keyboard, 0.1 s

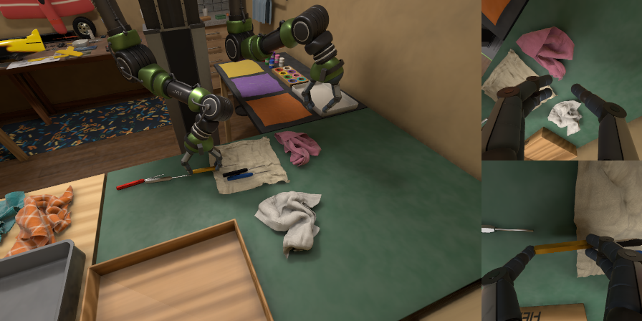R -150 551 531, -1 100 -1, 96 1 29, 76, tips 0 -49 145, 12 45 147, -12 44 147. L 238 378 629, 0 100 0, 85 0 -52, 28, tips 0 23 145, 12 -22 146, -12 -22 147. Base. Camera 600, -3 70 72, 100 4 0

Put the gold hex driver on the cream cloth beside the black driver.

R> d15 w5 x15
